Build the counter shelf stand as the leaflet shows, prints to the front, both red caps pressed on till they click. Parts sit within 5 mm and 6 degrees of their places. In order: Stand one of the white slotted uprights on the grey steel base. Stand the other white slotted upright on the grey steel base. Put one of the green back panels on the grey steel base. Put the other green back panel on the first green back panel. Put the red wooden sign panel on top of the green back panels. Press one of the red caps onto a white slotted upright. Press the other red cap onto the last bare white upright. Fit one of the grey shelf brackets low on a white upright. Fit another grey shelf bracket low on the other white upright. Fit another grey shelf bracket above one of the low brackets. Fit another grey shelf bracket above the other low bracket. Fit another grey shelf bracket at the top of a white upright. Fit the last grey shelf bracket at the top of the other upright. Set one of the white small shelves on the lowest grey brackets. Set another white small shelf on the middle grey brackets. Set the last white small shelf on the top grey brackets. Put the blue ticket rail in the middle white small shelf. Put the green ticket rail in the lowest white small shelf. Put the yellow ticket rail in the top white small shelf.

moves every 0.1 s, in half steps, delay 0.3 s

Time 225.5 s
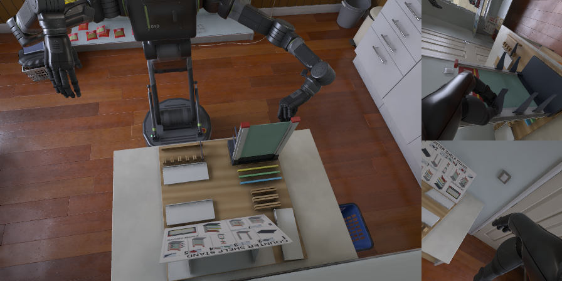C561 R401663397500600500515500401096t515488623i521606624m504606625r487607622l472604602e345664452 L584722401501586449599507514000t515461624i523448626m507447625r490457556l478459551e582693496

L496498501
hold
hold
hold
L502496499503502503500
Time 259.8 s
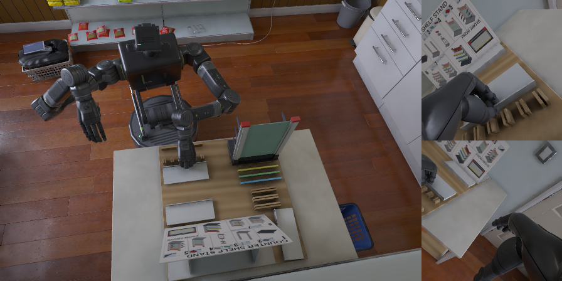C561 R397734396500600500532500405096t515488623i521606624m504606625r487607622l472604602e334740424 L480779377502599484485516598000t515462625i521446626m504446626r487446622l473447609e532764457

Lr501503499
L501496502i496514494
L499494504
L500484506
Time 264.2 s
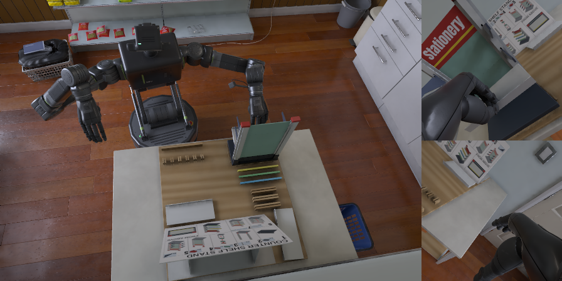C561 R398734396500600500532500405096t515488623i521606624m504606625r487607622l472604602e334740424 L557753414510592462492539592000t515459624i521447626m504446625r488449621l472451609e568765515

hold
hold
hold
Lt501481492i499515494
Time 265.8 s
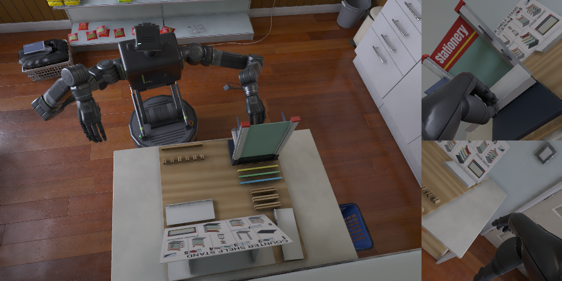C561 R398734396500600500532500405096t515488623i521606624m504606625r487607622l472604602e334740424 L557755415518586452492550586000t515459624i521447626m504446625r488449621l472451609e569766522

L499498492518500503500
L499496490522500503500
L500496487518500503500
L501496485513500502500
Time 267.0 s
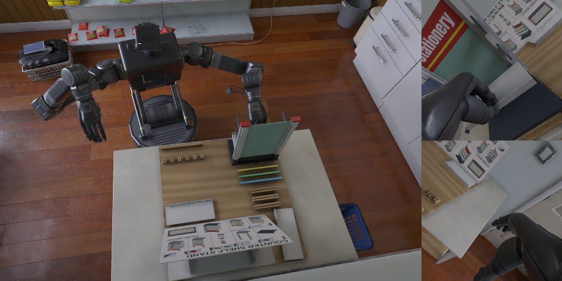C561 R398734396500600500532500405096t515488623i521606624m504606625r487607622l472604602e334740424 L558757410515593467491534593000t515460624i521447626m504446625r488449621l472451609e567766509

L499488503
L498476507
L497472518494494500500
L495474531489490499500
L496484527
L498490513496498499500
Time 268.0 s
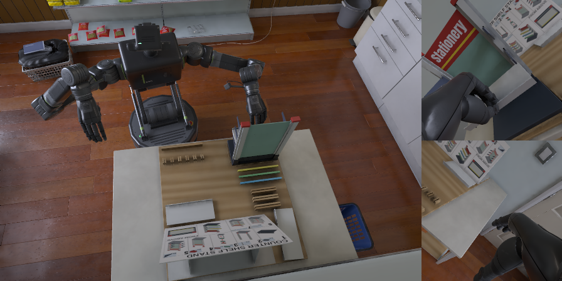C561 R398733397500600500532500405096t515488623i521606624m504606625r487607622l472604602e334740424 L557752415517592464487539591000t515460624i521447626m504446625r488449621l472451609e568765513

L499506504489504497500
L504508505490502501500
L508504504496500506500
L505506503
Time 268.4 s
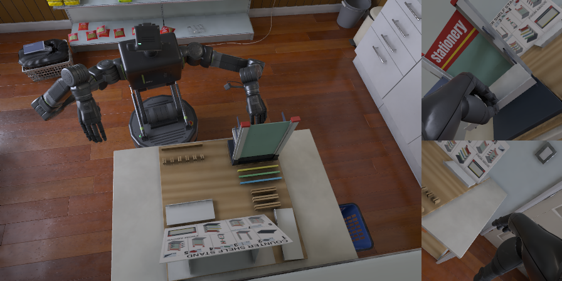C561 R398734396500600500532500405096t515488623i521606624m504606625r487607622l472604602e334740424 L557753414517590461488541590000t515460624i521447626m504446625r488449621l472451609e568766516

L501506502499500503500
L498508501
L498506501
L494502502
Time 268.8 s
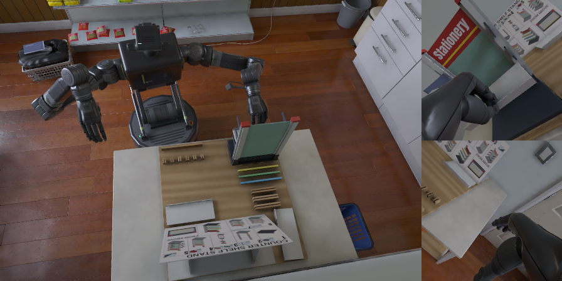C561 R398734396500600500532500405096t515488623i521606624m504606625r487607622l472604602e334740424 L558754415515590458488544589000t515460624i521447626m504446625r488449621l472451609e568766518

L490498501
L490498501501500497500
L494500500501500496500
L496502501501500496500
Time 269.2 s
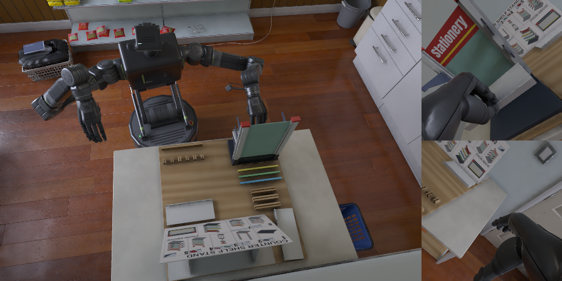C561 R398734396500600500532500405096t515488623i521606624m504606625r487607622l472604602e334740424 L558756415514589458487544589000t515460624i521447626m504446625r488449621l472451609e568767519

L498502501501500496500
L502502499506500498500
L503500497511500501500r500502499
L502498493518500503500
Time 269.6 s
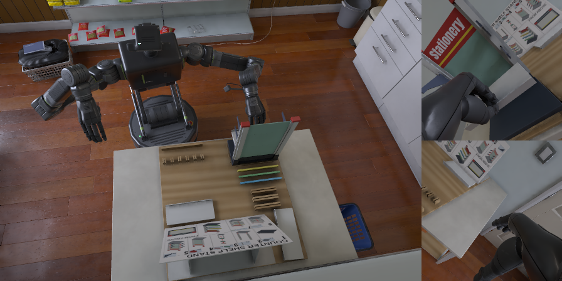C561 R398734396500600500532500405096t515488623i521606624m504606625r487607622l472604602e334740424 L557756414517589458489544589000t515460624i521447626m504446625r488449621l472451609e568767518

L501496489522500503500
L499498485520500502500
L499500484513500502500
L501500485
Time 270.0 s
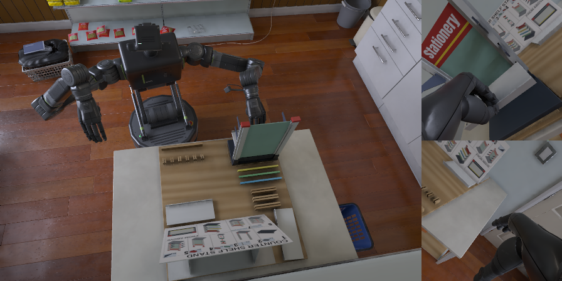C561 R398734396500600500532500405096t515488623i521606624m504606625r487607622l472604602e334740424 L557757414516593466488536593000t515460624i521447626m504447625r488449621l472451609e568766511

L502502487
L502502493
hold
L501502502502500499500
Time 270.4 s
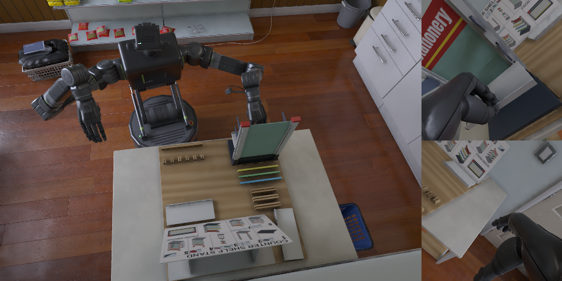C561 R397734396500600500532500405096t515488623i521606624m504606625r487607622l472604602e334740424 L557756411515595474488528595000t515460624i521448626m504447625r488449621l472451609e567765506

hold
hold
L501490502
L500480506498500501500
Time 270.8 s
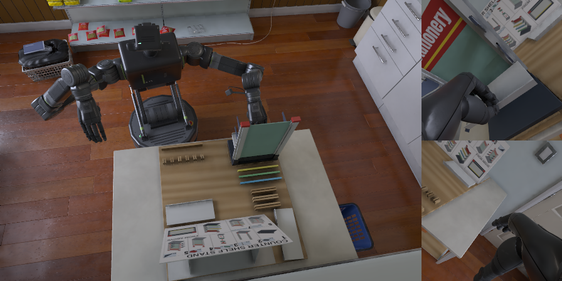C561 R397734396500600500532500405096t515488623i521606624m504606625r487607622l472604602e334740424 L557756410515595474488528595000t515460624i521448626m504447625r488449621l472451609e566765504

L501474521492496501500e507490521
L499474534485494499500
L499482530487494498500
L498492513494498500500
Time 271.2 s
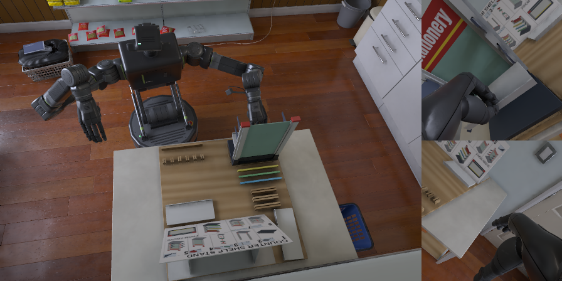C561 R398734396500600500532500405096t515488623i521606624m504606625r487607622l472604602e334740424 L558754410515595474488528595000t515460624i521448626m504447625r488450621l472451609e567764505

hold
hold
hold
L499502504489502497500r499500500
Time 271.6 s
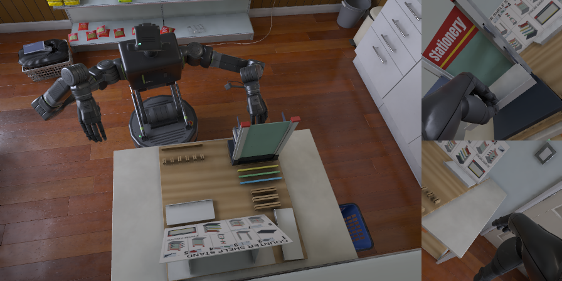C561 R398733397500600500532500405096t515488623i521606624m504606625r487607622l472604602e334740424 L558752415516593468485535593000t515460624i521448626m504447625r488450621l472451609e568764510

L497508505479506494500
L502510506482506497500
L506506504493502504500
L504504501
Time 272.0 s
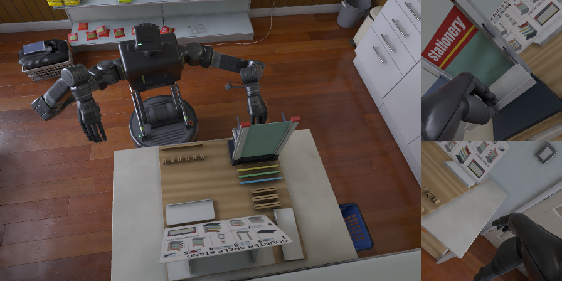C561 R398734396500600500532500405096t515488623i521606624m504606625r487607622l472604602e334740424 L558753414516592464487539591000t515460624i521448626m504447625r487450621l472451609e568765515

L500506500499500503500
L498506501
L499504503
L494502502
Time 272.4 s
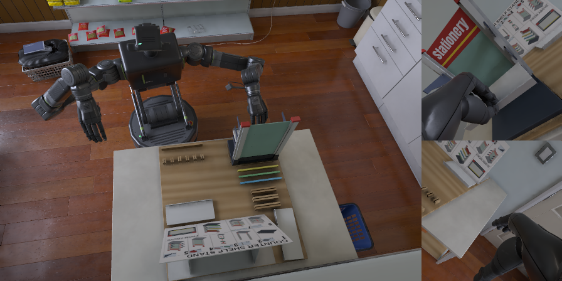C561 R398734396500600500532500405096t515488623i521606624m504606625r487607622l472604602e334740424 L558754414515590459488543589000t515460624i521448626m504447625r487450621l472451609e568766518

L490500501
L489500499501500497500
L492500501
L496502501501500496500
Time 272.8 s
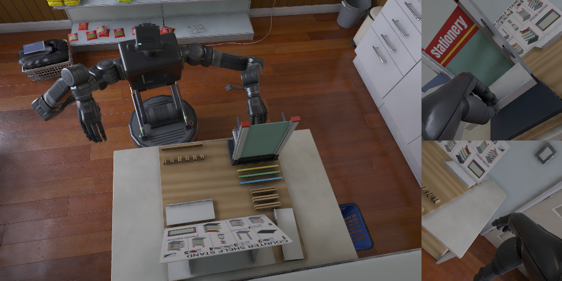C561 R398734396500600500532500405096t515488623i521606624m504606625r487607622l472604602e334740424 L558756414515590458488544589000t515460624i521448626m504447625r487450621l472451609e569766519

L499502503501500496500
L502502499505500496500
L503500497513500500500
L501498491518500503500
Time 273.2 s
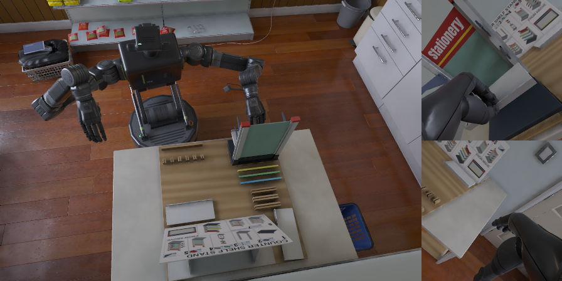C561 R398734396500600500532500405096t515488623i521606624m504606625r487607622l472604602e334740424 L557756414517590459489543589000t515460624i521448626m504447625r487450621l472451609e568766518

L501498489520500504500
L500498487518500503500
L499498485513500502500
L501500485
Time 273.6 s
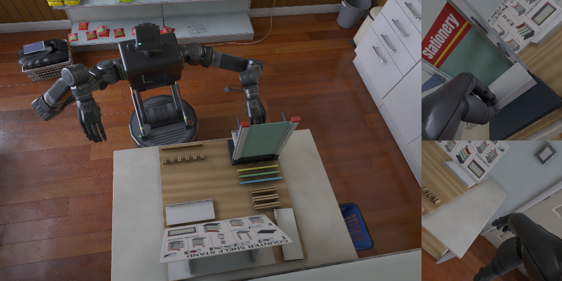C561 R398734396500600500532500405096t515488623i521606624m504606625r487607622l472604602e334740424 L557757413516593467489535593000t515460624i521448626m504447625r487449621l472451609e568765511

L501500485504500499500
hold
hold
hold
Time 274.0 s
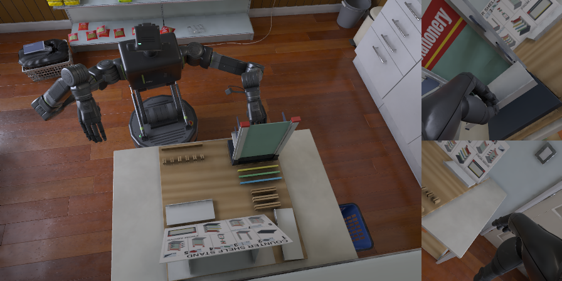C561 R398734396500600500532500405096t515488623i521606624m504606625r487607622l472604602e334740424 L558756410515595474488528595000t515460624i521448626m504447625r487449621l472451609e566764505

L501492502
L500480506498498501500
L501474521490494501500
L499476536484492501500
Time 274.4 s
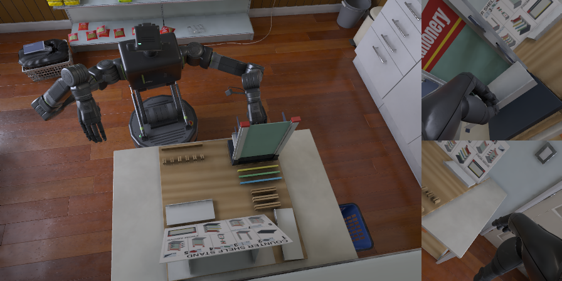C561 R397734396500600500532500405096t515488623i521606624m504606625r487607622l472604602e334740424 L557756410515595475489527596000t515460624i521448626m504447625r487449621l472451609e566764504

L500486532487494500500
L499492515494498500500
hold
hold
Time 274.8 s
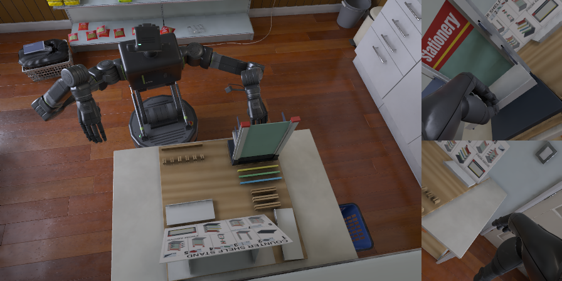C561 R398734396500600500532500405096t515488623i521606624m504606625r487607622l472604602e334740424 L558752414516594469485534593000t515460624i521448626m504447625r487449621l472451609e568764510

hold
L499500503491502497500
L499504503481502494500
L504508505484502497500
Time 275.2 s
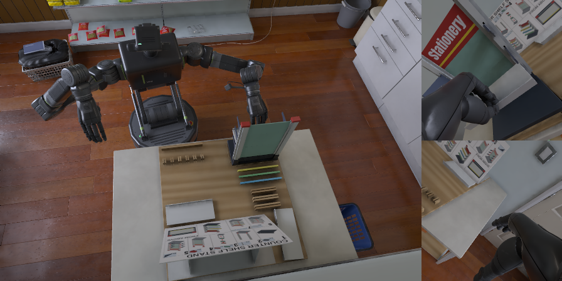C561 R398734396500600500532500405096t515488623i521606624m504606625r487607622l472604602e334740424 L558752414516593468484535592000t515460624i521448626m504447625r487449621l472451609e568764510

L506506504493502504500
L505504503
L503506501499500503500
L501508502
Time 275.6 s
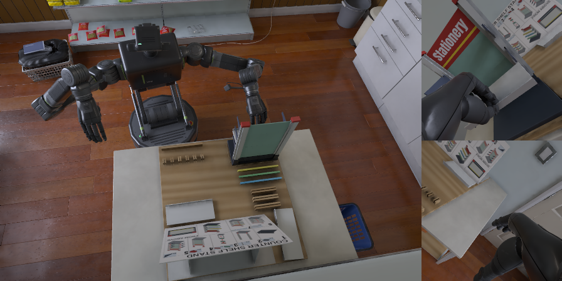C561 R398734397500600500532500405096t515488623i521606624m504606625r487607622l472604602e334740424 L558753414517590459486543589000t515460624i521448626m504447625r487449621l472451609e568766516

L496506501
L490502501
L485500499
L487500500501500497500
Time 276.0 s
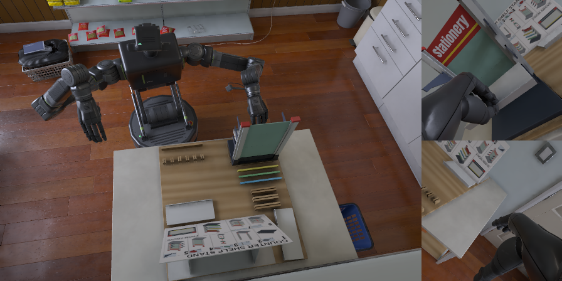C561 R398734396500600500532500405096t515488623i521606624m504606625r487607622l472604602e334740424 L559755414515590459486543589000t515460624i521448626m504447625r487449621l472451609e568766518

L492500501
L496502501501500496500
L498502501501500496500t500480492i499513495r501501500
L502502499505500496500
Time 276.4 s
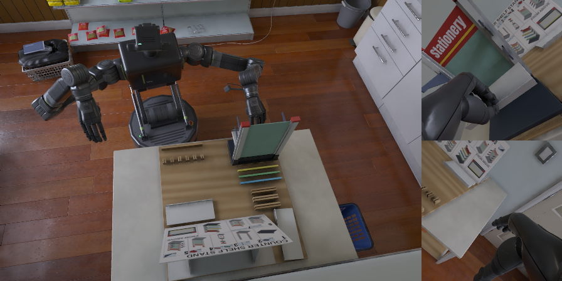C561 R398734396500600500532500405096t515488623i521606624m504606625r487607622l472604602e334740424 L557756414516590459486543589000t515460624i521448626m504447625r487449621l472451609e568767517

L505500496511500501500
L504498492518500503500
L501496489522500503500
L500496487520500502500
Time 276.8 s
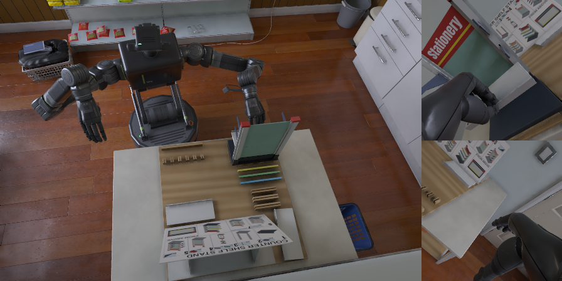C561 R398734396500600500532500405096t515488623i521606624m504606625r487607622l472604602e334740424 L557757414518590461487541590000t515460624i520447626m504446625r487449621l472451609e568767515

L499498485513500502500
L501500485
L502500487
hold
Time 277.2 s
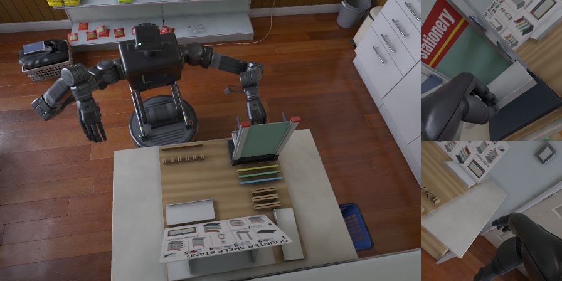C561 R397734396500600500532500405096t515488623i521606624m504606625r487607622l472604602e334740424 L557757412516595474486529595000t515460624i520448626m504447625r487449621l472451609e567765506

hold
hold
hold
L501490502
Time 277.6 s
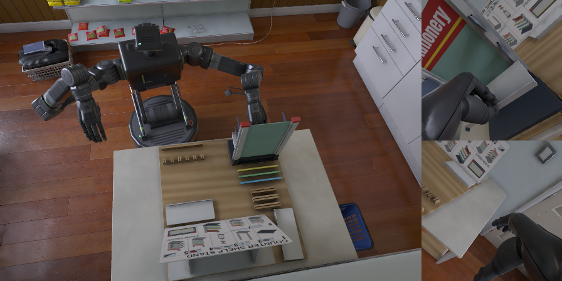C561 R397734396500600500532500405096t515488623i521606624m504606625r487607622l472604602e334740424 L558756410516595475486527595000t514461624i520448626m504447625r487449621l472451609e566765504

L499478504
L500472519494496500500
L499474534488492502500e509492535
L499484530490492501500
L499492515
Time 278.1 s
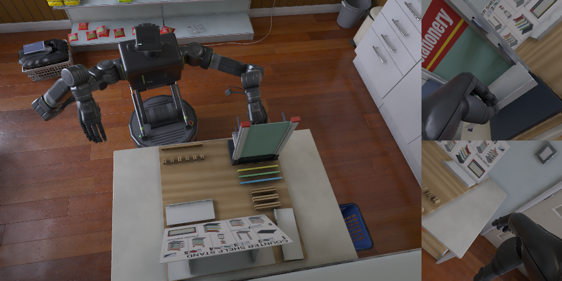C561 R398734396500600500532500405096t515488623i521606624m504606625r487607622l472604602e334740424 L558754410516595474486528595000t514460624i520448626m504447625r487449621l472451609e566764503

hold
hold
Lt502479491r500502499
L505496503494502500500
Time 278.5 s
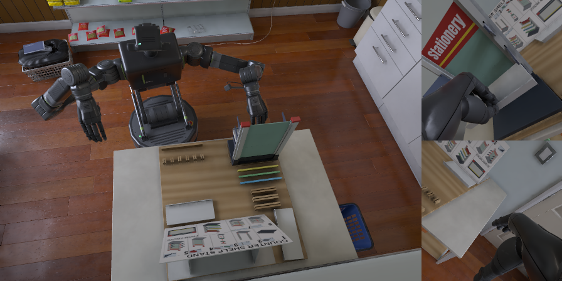C561 R398734396500600500532500405096t515488623i521606624m504606625r487607622l472604602e334740424 L558752414517594471482532593000t514460624i520448626m504447625r487449621l472451609e567763508

L517494507485504499500
L524498509484504497500
L526504508
L518510504
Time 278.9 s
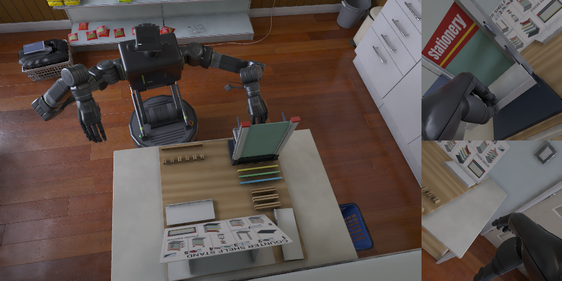C561 R397734396500600500532500405096t515488623i521606624m504606625r487607622l472604602e334740424 L559752414516593466483536592000t515460624i520448626m504447625r487450621l472451609e568764511

L511514503498500501500
L503514503
L499510503
L494506500
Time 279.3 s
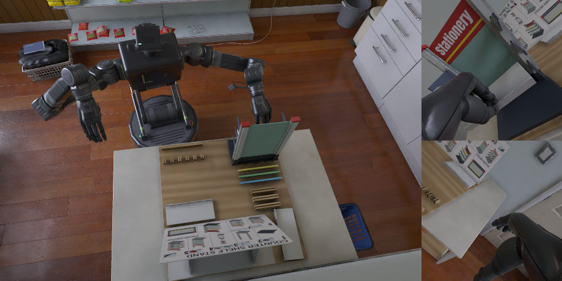C561 R398734396500600500532500405096t515488623i521606624m504606625r487607622l472604602e334740424 L563754415517591463485540590000t515460624i520448626m504447625r487450621l472451609e568765516

L489500499
L483498499
L481496500
L483498499
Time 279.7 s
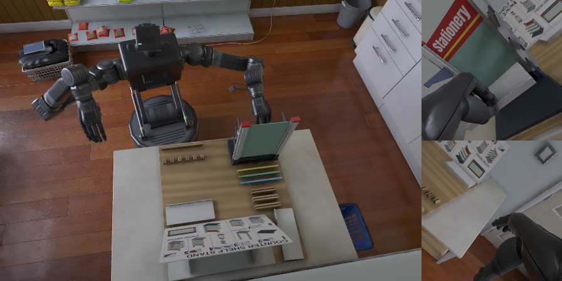C561 R398734396500600500532500405096t515488623i521606624m504606625r487607622l472604602e334740424 L563756415517591462484540590000t515460624i520448626m504447625r487450621l472451609e568766517

L485498499
L489498499
Li500514494r500501500
L499494503
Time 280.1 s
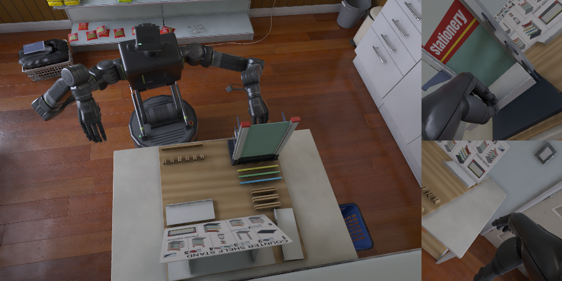C561 R398734396500600500532500405096t515488623i521606624m504606625r487607622l472604602e334740424 L559756414517591462484540590000t515460624i520448626m504447625r487450621l472451609e568766516

L499488503
L499484503i498512495
L496480501501500497500
L494484502
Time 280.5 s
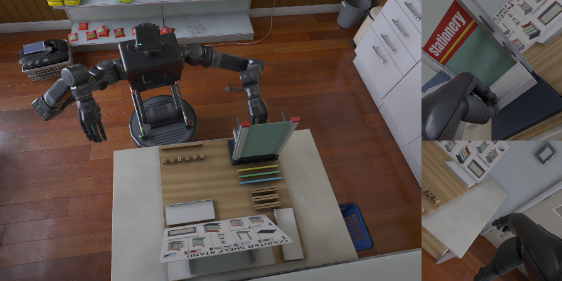C561 R398734396500600500532500405096t515488623i521606624m504606625r487607622l472604602e334740424 L559755414517591462484540590000t515460624i523448626m504447625r487450621l472451609e568766515

hold
hold
hold
L491502503494502494500
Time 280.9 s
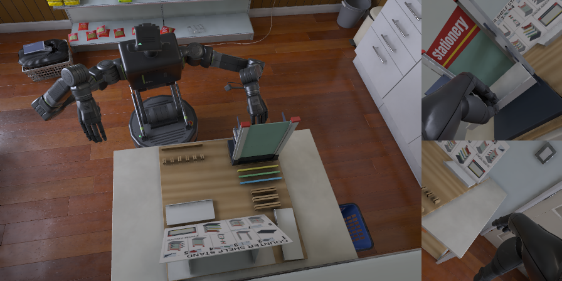C561 R398734396500600500532500405096t515488623i521606624m504606625r487607622l472604602e334740424 L558753414518591463485540590000t515460624i522448626m504446625r487450621l472451609e568765513

L485506505489502487500
L487508504492502488500
L495508504
L499510503
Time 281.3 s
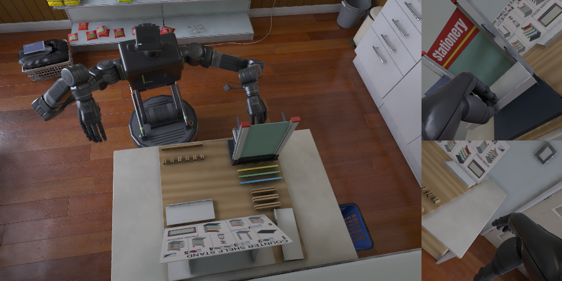C561 R398734396500600500532500405096t515488623i521606624m504606625r487607622l472604602e334740424 L557753414521589460487543589000t515459624i522447626m504446625r487450621l472451609e568766515

L498512501
L499508498504500501500
L501504496511500503500
L501500491518500503500t501480492r501502499
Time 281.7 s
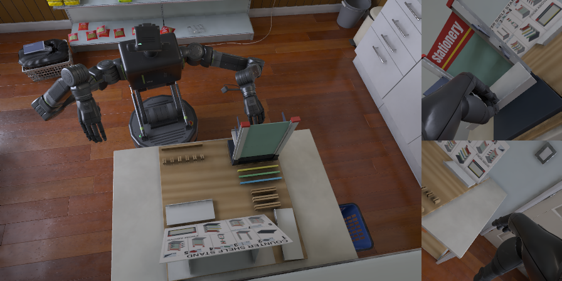C561 R398734396500600500532500405096t515488623i521606624m504606625r487607622l472604602e334740424 L557756414523588459489545589000t515459624i522447626m504446625r487450621l472451609e568767517

L501498489520500504500
L500496487518500503500
L499496485513500502500
L499498485
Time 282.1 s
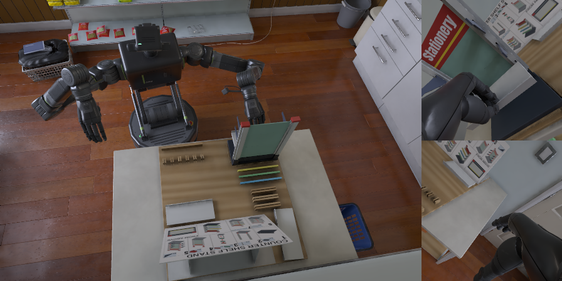C561 R398734396500600500532500405096t515488623i521606624m504606625r487607622l472604602e334740424 L557757413521592468488535593000t515460624i522447626m504446625r488450621l472451609e568766511

L502498487
hold
hold
hold
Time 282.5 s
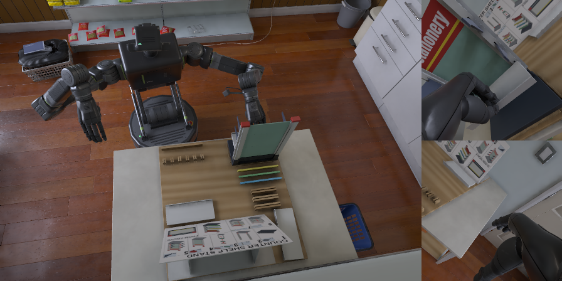C561 R398734396500600500532500405096t515488623i521606624m504606625r487607622l472604602e334740424 L557757410520594474488529595000t515460624i522448626m504447625r488451621l472451609e566765505

L500498500
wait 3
Lt501483493i498511496m500504498
Lt500493497i499504498m500502499r500501500
Lt500501500i501500500m500499500r500499500
Lt500501500i501499500l500499500
Lt500501500i500498500m500498500r500497500l500497500
